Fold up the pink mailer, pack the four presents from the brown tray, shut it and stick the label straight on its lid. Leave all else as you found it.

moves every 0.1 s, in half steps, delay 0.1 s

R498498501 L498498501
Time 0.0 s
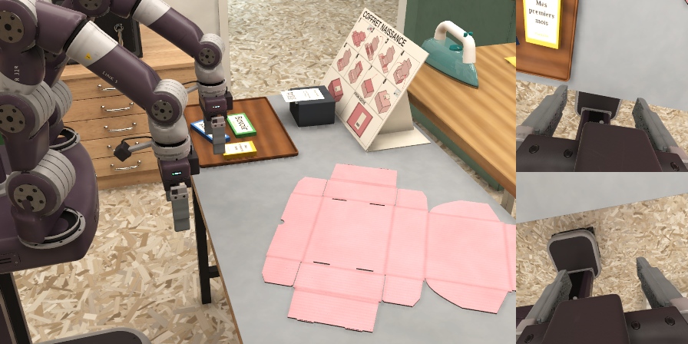C532 R458675493500600500527500404094e399580499 L469685583500600501527501404094e409593587

R498496501 L498496501
R498488501e500490500 L498488501e500490500
R498478501e500478500 L498478501e500478500
R497468499e500468500 L498468501e500468500
R497460499e500462500 L497462499e500462500
R498452501e496458500 L497452499e497456499
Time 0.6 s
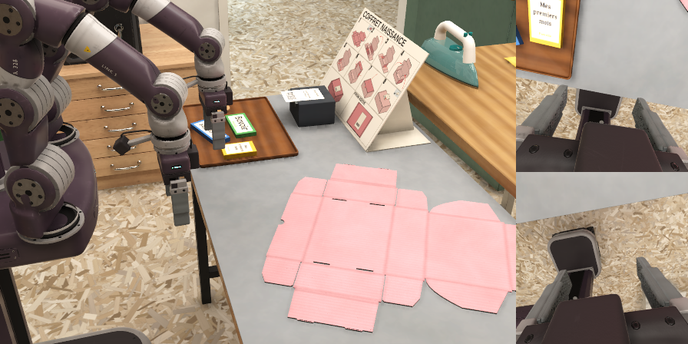C532 R458671493500600500527500404094e399576499 L469681583500600501527501404094e409589587

R496448502e494458501 L498446501e496456500
R496452502e496458500 L498452501e498458501
R498454501e498458501 L498454501e498458501
R500458500e502458499 L498458501e500458500
R497458499e500458500 L498458501e500458500
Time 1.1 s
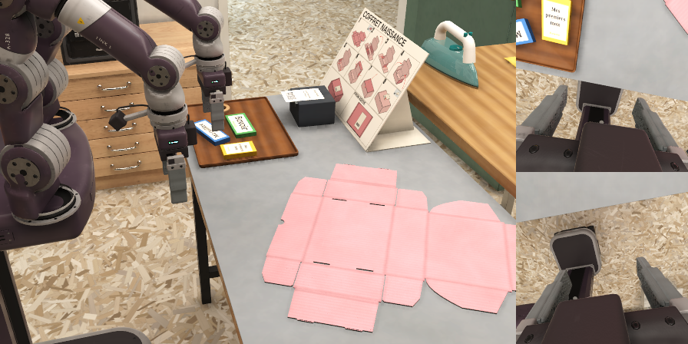C532 R458659493500600500527500404094e398565499 L469668583500600501527501404094e408578587

R497456499e500458500 L497456499e500458500
R498458501e500458500 L497458499e500458500
R498456501e500458500 L496456502e500458500
R498456501e500458500 L496458502e500458500
R498456501e498458501 L498456501e500458500
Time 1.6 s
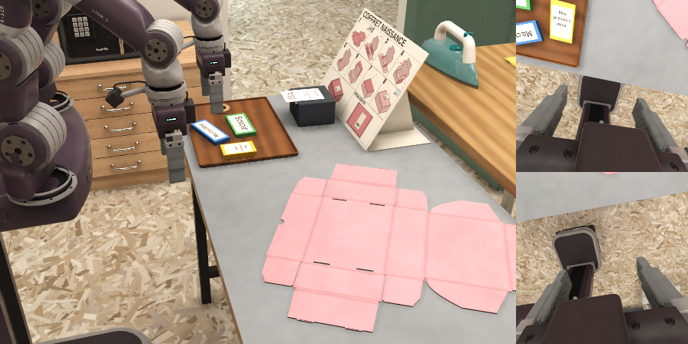C532 R458648493500600500527500404094e398554499 L469657583500600501527501404094e408567587

R498458501e500458500 L498458501e500460500
R496460502e500458500 L498460501e500460500
R496458502e500458500 L498458501e500458500
R497456499e500458500 L497456499e500458500
R497456499e500458500 L497456499e500458500
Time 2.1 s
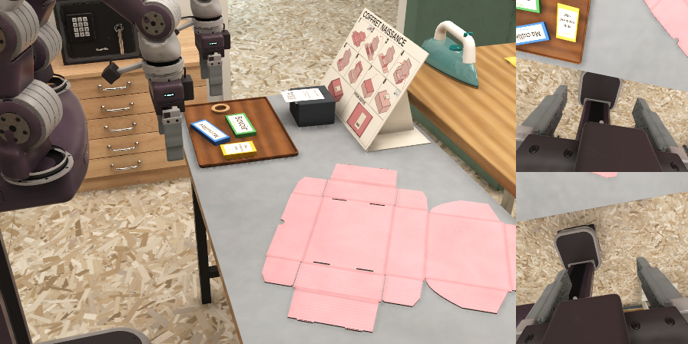C532 R458637493500600500527500404094e398543499 L469646583500600501527501404094e408556587

R498458501e500458500 L498458501e500458500
R498458501e500458500 L496458502e500458500
R498456501e500458500 L498456501e500458500
R496456502e500458500 L498456501e500458500
R496456502e500458500 L498456501e500458500
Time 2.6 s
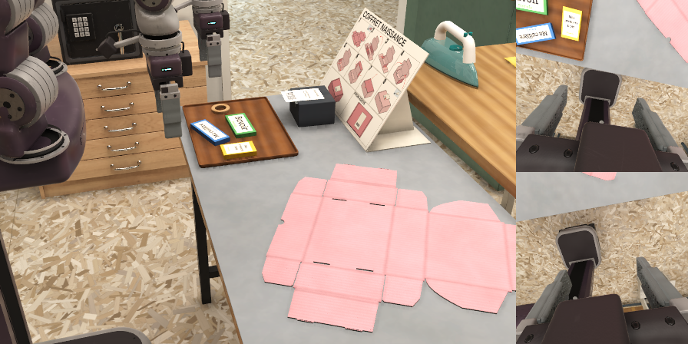C532 R458626493500600500527500404094e398532499 L469635583500600501527501404094e408545587

R497460499e502458499 L496460500e500458500
R497466499e504458500 L497466499e502460499
R498474501e506466499 L498474501e504468500
R498486501e503480501 L498486501e503482501
R498494501
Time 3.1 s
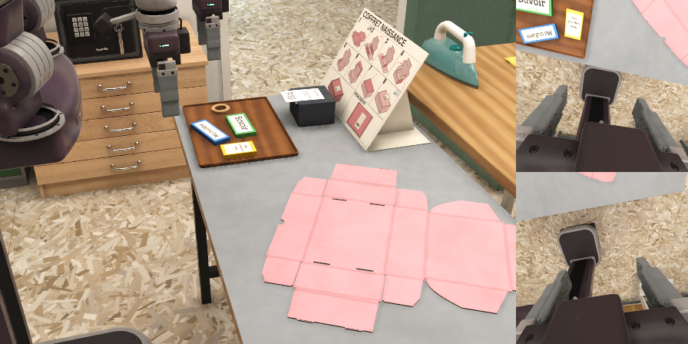C532 R458616493500600500527500404094e399521499 L469626583500600501527501404094e409535587

hold
hold
hold
hold
B500497500
B500489499
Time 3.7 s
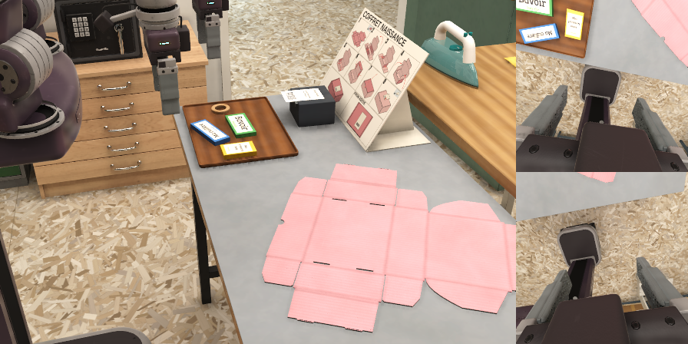C532 R458616493500600500527500404094e399521499 L469626583500600501527501404094e409534587

B500476498
B500462498
B500451497
B500443497
B500439496
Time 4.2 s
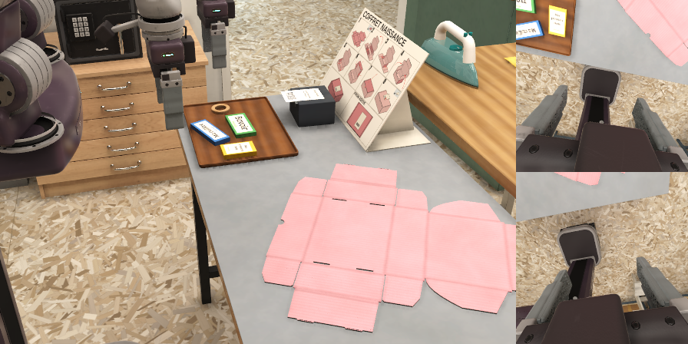C532 R462616475500600499526499403094e403521484 L474626565500600500526501403094e413534572

B500440496
R495496504 B500443497
B500449497
B500459497
B500470498
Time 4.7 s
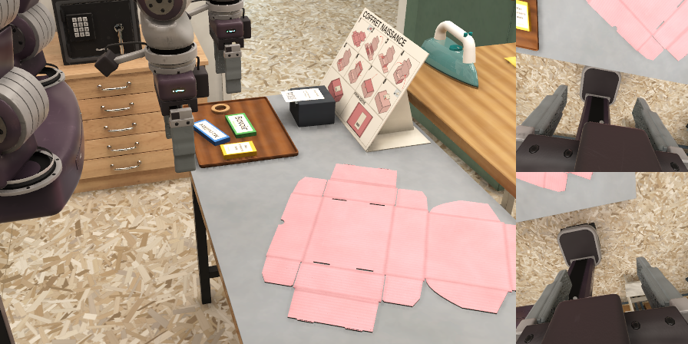C532 R469616445500600500525500403094e410521455 L482625535500600501525501403094e421534543

B500484499
L495498509
hold
hold
hold
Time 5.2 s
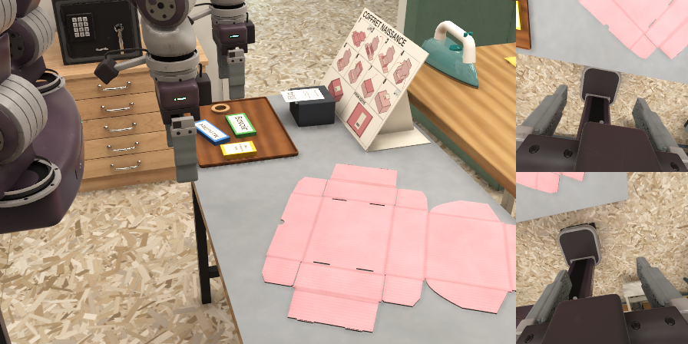C532 R470616440500600499525499403094e412521447 L483625530500600500525500403094e423534535

hold
hold
hold
hold
R506500504499500498460 L506500504498500496470
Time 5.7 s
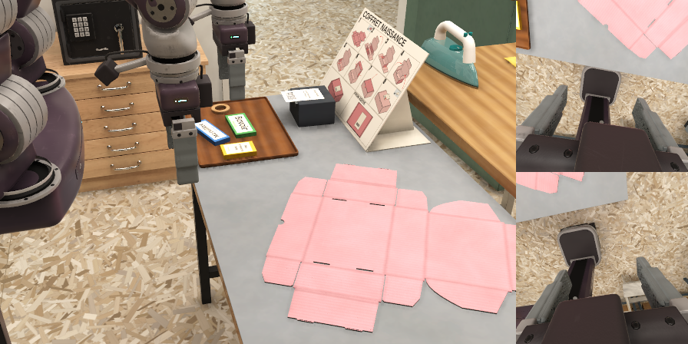C532 R470616439500600500525500403094e412521447 L483625529500600501524501403094e423534535

R551516504498500483460 L551514504498500483500
R603532506498498468460 L602526504497500466500
R630540511499498461460 L630530506497500457500
R636540514499498456460 L636528510497500453500
R634536520500498453481 L635522512499500447500
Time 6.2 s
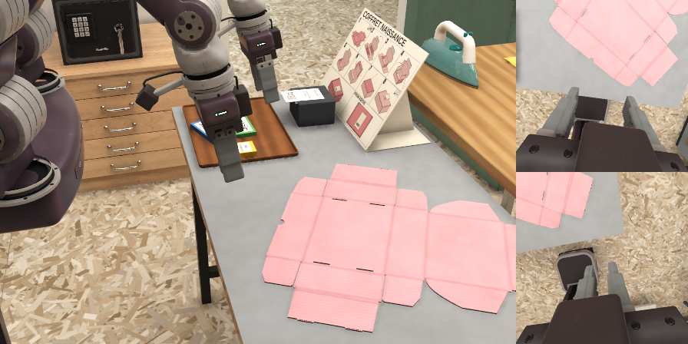C532 R492623441521598498525493403010e423523446 L505631530523597499524493403064e430539535

R628530527499496452500 L630512517498500445500
R629528533502496448500 L629504519500500445500
R627526538502496445500 L628500525501498442500
R622524545503494443500 L622496527503498441500
R606522558504486445500 L612490530503498441500
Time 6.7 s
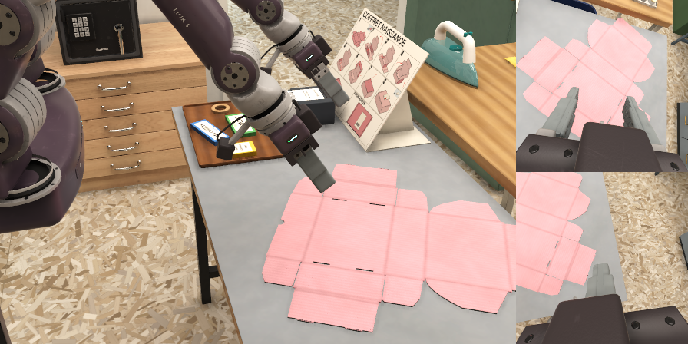C532 R526632448560580500523483404000e443532448 L539634535564577499518483403064e442551537

R571532572500472460500 L599484530505500442500
R532550580495460476500 L584480531508502443500
R494576579489452496500 L565478520514510447500
R466594572484450512500 L546486504521520456500
R449604565483450519500 L526516490531528472500
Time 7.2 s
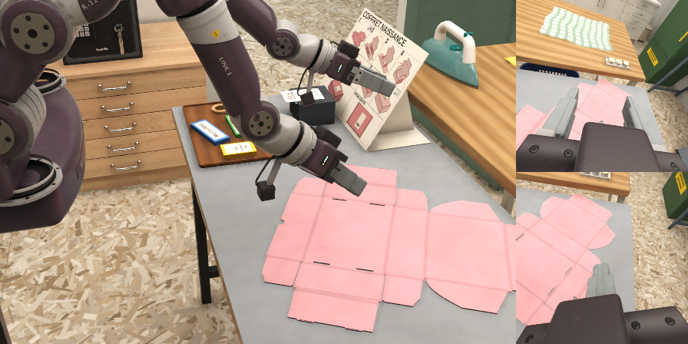C532 R538647466572567519547474416000e460546452 L563631541592539499505485401064e451566540

R441600557483450519500 L511550481536534487500
R433596550483450519500 L500570478539536497500
R429592546481448520500 L492574475540538500500
R425588538483448519500 L483576475539540503500
R422584531482448518500 L480578476538540504500
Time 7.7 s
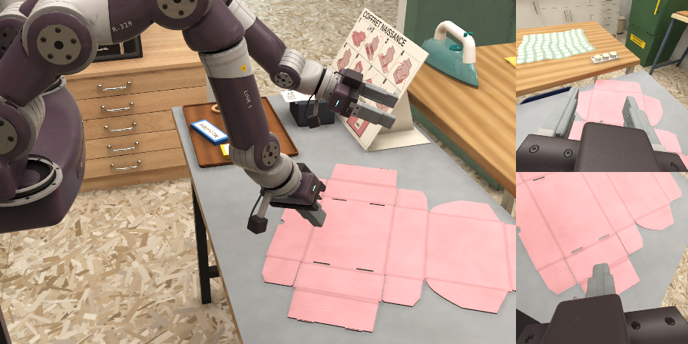C532 R522672480546582533583474450000e469558457 L565645536591536481473518405064e457580543

R418580524484448517500 L473578477537540502500
R417578518485448516500 L469580477537540502500
R417572511485448514500 L464580482536540505500
R423564506486450513500 L461580483536540505500
R450538502493468508500 L455580486535542503500
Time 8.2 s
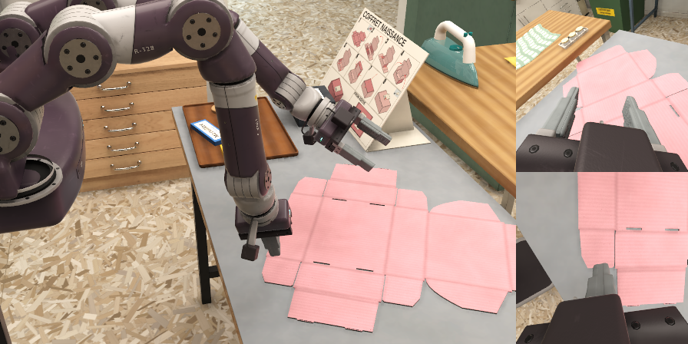C532 R501693485517592536599483497000e475571461 L558667530579549464441545432064e459592546

R479512499 L452582488533542504500
L447582492534542506500
L444580498534542506500
L441580502532542507500
L443576506529540506500
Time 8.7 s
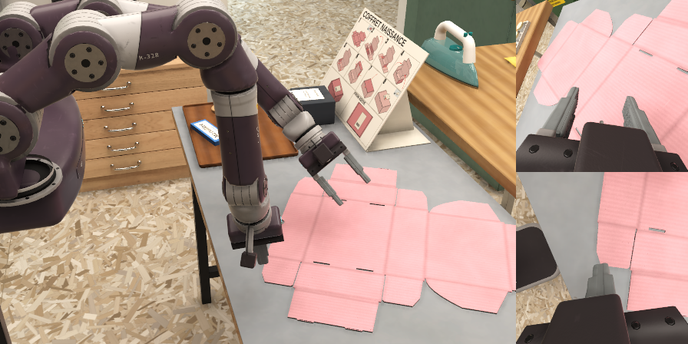C532 R497697485511593535599486506000e477574462 L545689528561565454421557476064e460602548

L462546505520526504500
L483514502
hold
hold
hold
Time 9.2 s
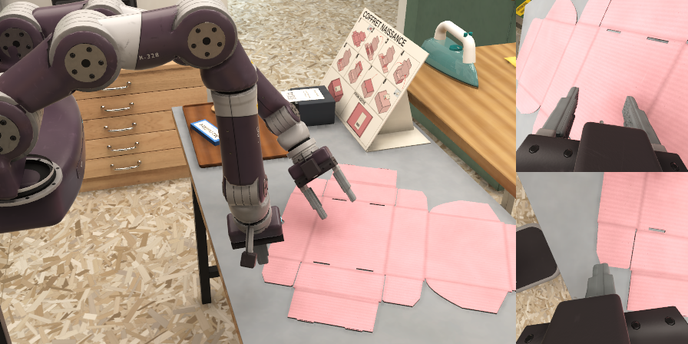C532 R497697485511593535599486506000e477574462 L539698529552572453417556495064e460607549

hold
R496498502 L497496499
hold
L496496500
R496498500 L496496500
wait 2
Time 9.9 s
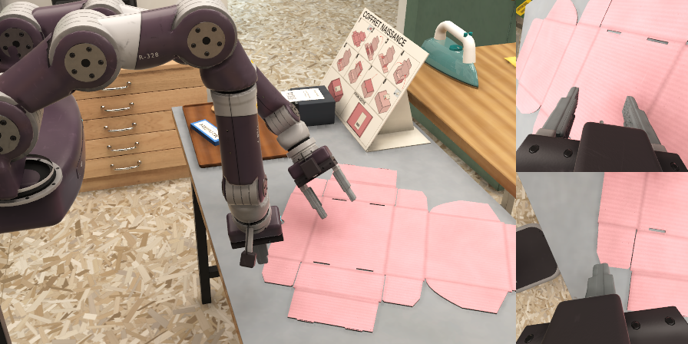C532 R497696485511593535599486506000e477574463 L539697529552571453417556494064e460606549

L497500499
L497506499
L497508499
L496508500
L496510500
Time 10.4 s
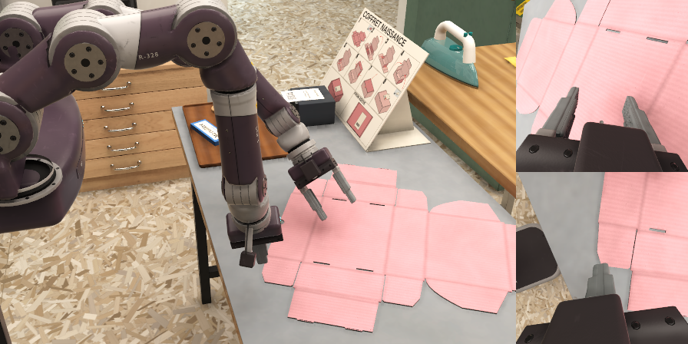C532 R497696485511593535599486506000e477574463 L539698529552572453417556495064e460608549

L496510502
L498510501
L497508499
L496510500
L497510499
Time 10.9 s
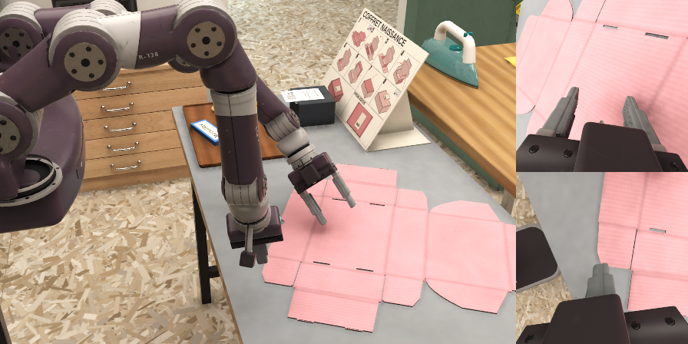C532 R497696485511593535599486506000e477574463 L539702529552572453417556495064e460611549

L497510499
L497510499
L496508502
L497498499
hold
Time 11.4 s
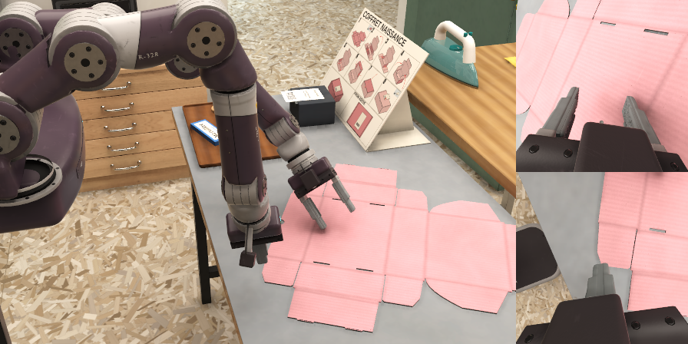C532 R497696485511593535599486506000e477574463 L539704529552571453417556494063e459614549

hold
hold
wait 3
L496502500
L493508499
L470512492
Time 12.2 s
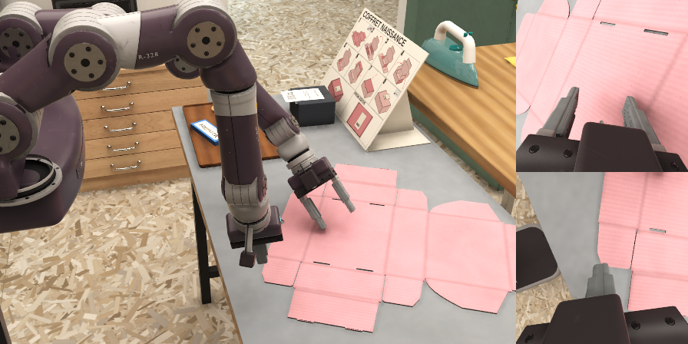C532 R497696485511593535599486506000e477574463 L539704529552571453418556494063e459614549

L436510482501500502500
L412508474
L405508473
L404508471
L404508471
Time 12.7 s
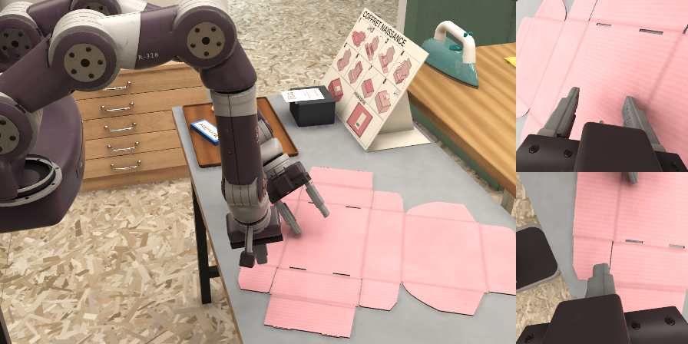C532 R497696485511593535599486506000e477574463 L522704524553571454418557494062e458604547

L405508473
L405508473
L406508472
L406508470
L430506479
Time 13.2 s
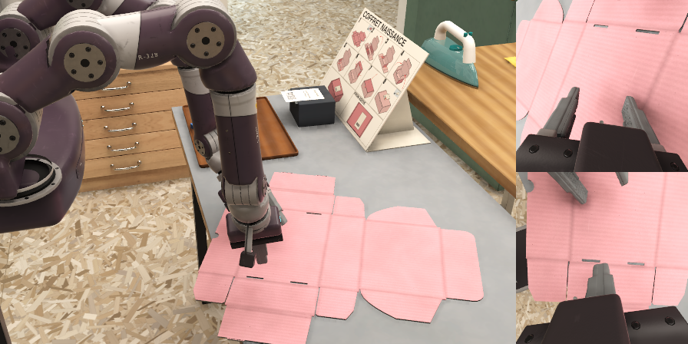C532 R497696485511593535599486506000e477574463 L499704517552571453418557494062e452597543

L462506490
hold
hold
R515530522 L474486501
R527558538 L453468505501502502500
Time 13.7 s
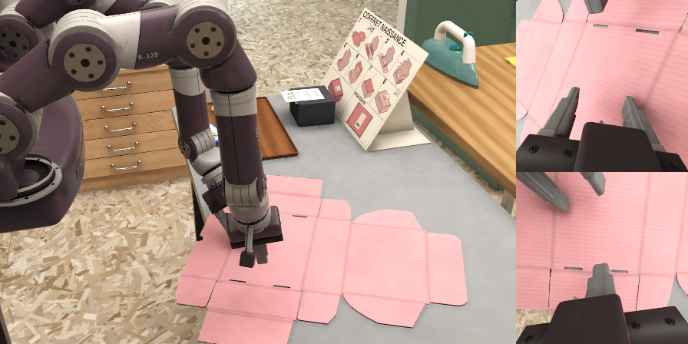C532 R497697486511593535599486506000e477574463 L493704515552571453417556494063e450595541

R521554534 L452468506500506500500
R512536521 L448484503499510498500
R503528507 L428498502500518496500
R501526502 L405508502500526496500
R500516500 L404512500498528496500
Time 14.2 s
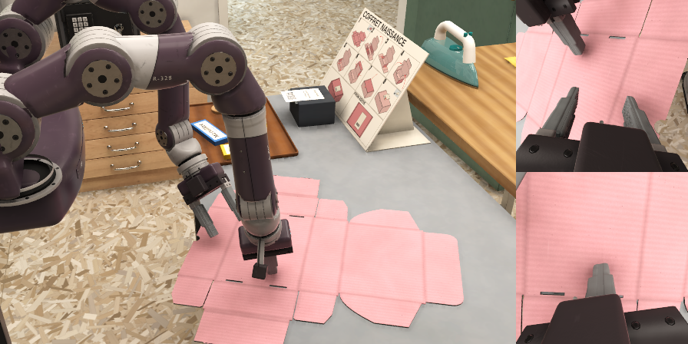C532 R502709492511593535599486507000e480587468 L477700516548571449418557503064e446589545

L418512500498524496500
L445518500499516498500
L471526501499510498500
L495544498
L505556497500502500500
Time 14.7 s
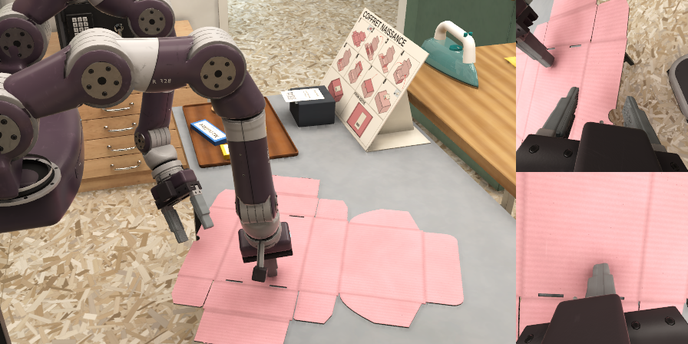C532 R502710492511593535599486506000e480589468 L462705516541569441421560515064e443595551

L505540497
L502514499
hold
hold
hold
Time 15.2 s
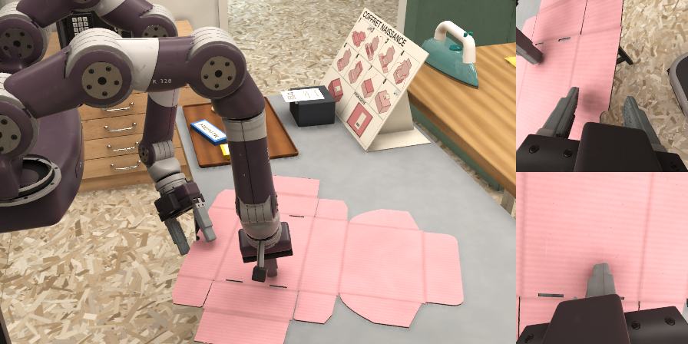C532 R502710492511593535599486506000e480589468 L463712516541569441421560516064e444604551

hold
L502500499
hold
L500500500
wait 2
R498510501 L513488496
R498514501 L529476491501500502500
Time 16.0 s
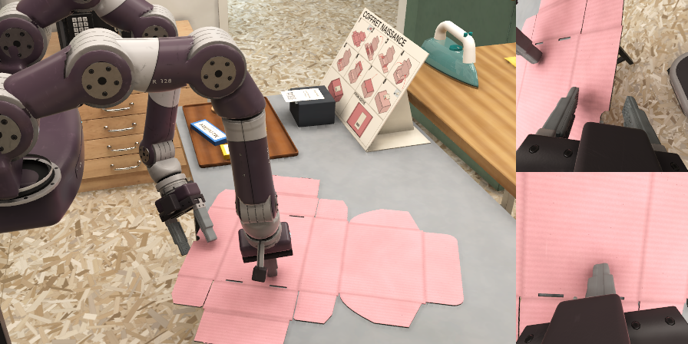C532 R502710492511593535599486506000e480589468 L463712516541569441421560516064e444604551

R500516500 L529464491504500505500
L523456493506498508500
L530450492510496511500
L541448489511494513500
L553452485511494513500
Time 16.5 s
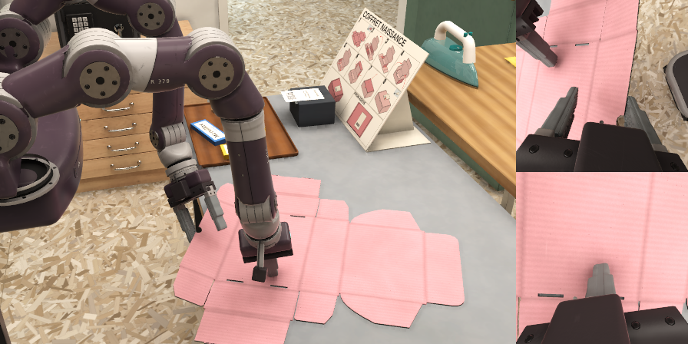C532 R502710492512593535599485506000e480589468 L469702514536576446417552518066e446591546

L557460484511494513500
L560472482511494514500
L557484484511496514500
L545494487509496514500
L531502491507496510500
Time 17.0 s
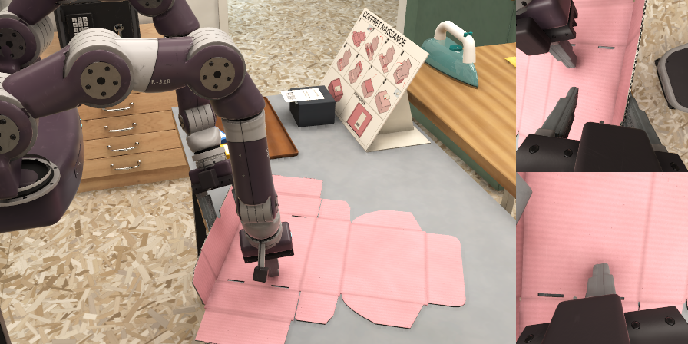C532 R503710492512593535599485506000e480589468 L482695511527586456410538519065e449579537

L520514495505498511500
L512524497504500513500
L506532499505500515500
L500536500506498517500
L492532502507498519500
